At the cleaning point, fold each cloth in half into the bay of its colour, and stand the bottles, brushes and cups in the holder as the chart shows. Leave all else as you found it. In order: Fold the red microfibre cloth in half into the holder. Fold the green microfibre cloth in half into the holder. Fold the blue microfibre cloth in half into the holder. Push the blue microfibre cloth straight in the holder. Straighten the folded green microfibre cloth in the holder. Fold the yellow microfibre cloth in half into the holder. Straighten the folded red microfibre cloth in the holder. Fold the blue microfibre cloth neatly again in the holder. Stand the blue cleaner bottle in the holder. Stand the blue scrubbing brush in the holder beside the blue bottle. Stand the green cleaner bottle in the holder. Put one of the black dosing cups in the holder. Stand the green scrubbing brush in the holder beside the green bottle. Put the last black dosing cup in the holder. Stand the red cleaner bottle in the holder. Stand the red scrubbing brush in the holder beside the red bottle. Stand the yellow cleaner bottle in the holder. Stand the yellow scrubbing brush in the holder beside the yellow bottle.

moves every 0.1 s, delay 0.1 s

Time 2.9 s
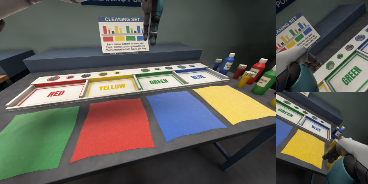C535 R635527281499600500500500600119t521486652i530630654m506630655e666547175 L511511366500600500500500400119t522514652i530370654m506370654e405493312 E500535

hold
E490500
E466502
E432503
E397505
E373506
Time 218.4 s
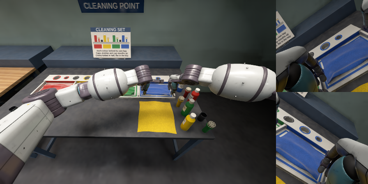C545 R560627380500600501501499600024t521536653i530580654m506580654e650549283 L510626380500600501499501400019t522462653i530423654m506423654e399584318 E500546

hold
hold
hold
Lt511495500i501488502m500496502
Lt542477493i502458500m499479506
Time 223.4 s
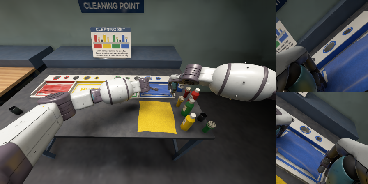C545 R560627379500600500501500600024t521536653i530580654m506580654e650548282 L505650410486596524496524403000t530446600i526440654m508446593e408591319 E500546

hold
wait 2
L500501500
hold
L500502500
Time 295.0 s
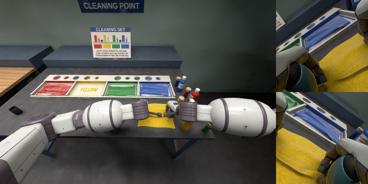C545 R553653343500600499506501600008t523549650i530578653m506576653e653561273 L507652347500600500494500400005t523451650i530428653m506423653e392606301 E500546

Lt499502501i500501500
Rt500501500
Rt500501500
Rt500500501 Lt500502500m500503500
Rt499498501i500496500m500500501 Lt500504501i500499501
Rt499496501i500497500m500501501 Lt500505502m500502501
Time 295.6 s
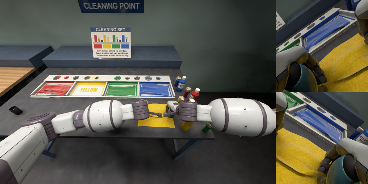C545 R553653343500600499506501600003t523551650i530575653m506574652e653561273 L507652347500600500494500400007t522453651i530428653m506423653e392606301 E500546

Rt499495501i500498500 Lt500505502i500498501
Rt499495502i500499500m500501501
Rt500496502 Lm500503500
Rt500493502i500502501m500503501
Rt500493502
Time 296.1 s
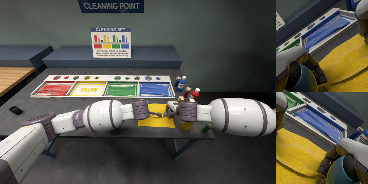C545 R553653343500600499506501600009t522545652i530576654m506574654e653561273 L507652347500600500494500400010t522455652i530427654m506423654e392606301 E500546

Rt500492501m500504501
Rt499492501i500502501
Rt499494501 Lt499504501
Rt500497501i500501501 Lt499500500i500501500m500504500
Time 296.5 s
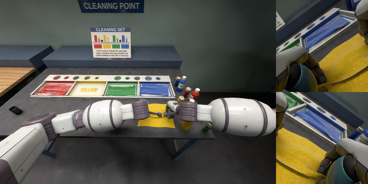C545 R553653343500600499506501600015t522541653i530576654m506577654e654561273 L508652347500600500494500400010t522455652i530427654m506423654e392606301 E500546

Rt501507499i500496499m500498500 Lt500497499i500503499m500505499
R501505499t501515496i500491497m500495498 L499506498
Rt502521493i500487495m500493497 Li500503499
Rm500494498 Lt501493498i500506499m501506499
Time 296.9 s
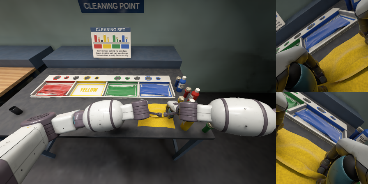C545 R553653343500600499506501600011t522545652i530575654m506576654e654561273 L507652347500600500494500400007t522454652i530428654m505424654e392606301 E500546

Rt501509497 Lt501486495i500510497m501508498
Lt501486495
Ri499491497 Lt501487495i499510496m500507498
Rt501508497i499490497m500498499
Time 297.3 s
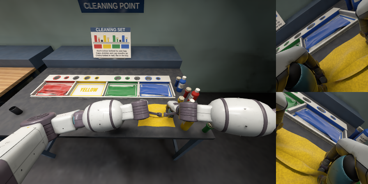C545 R553653343500600499506501600000t523553649i530572653m506571652e654561273 L507652347500600500494500400000t522450651i530429654m506429653e392606301 E500546

Rt501509497m500497499 Li499511496
Ri500489497 Lt501487496m500504499
hold
Ri500488496m500497499 L499505498499500501500i500512496
R500504499t501510496 Lt502487495m500505498
Lt502486495i500513496
R500503499 L500504499m500505498
R500498499 L500499499
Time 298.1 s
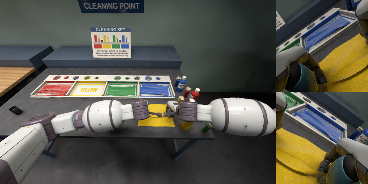C545 R553653343500600499506501600000t523553650i530571654m506570652e654561273 L507652346500600500494500400000t522449651i530429654m506430653e392606301 E500546

R499490500500499500500 L499492500i500514495m501505498
R499480502 L499481501m501505498
R499473502m501497499 L499472502e501487509
R499470503500499499500 L498470502t501485494e501486510
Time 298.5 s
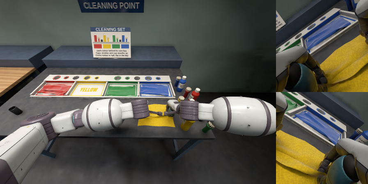C545 R553649343500600499505501600000t523553650i530571653m506569652e654560272 L507648346500600499494499400000t523449651i530430654m506432653e392605301 E500546

R498469505 L498470504500499501500e502486511
R497471506500499500500t501511496 L497471504e502489510
R497471507500499500500 L497470505500499500500e502488510
R496472507 L495472505499499500500e500488508
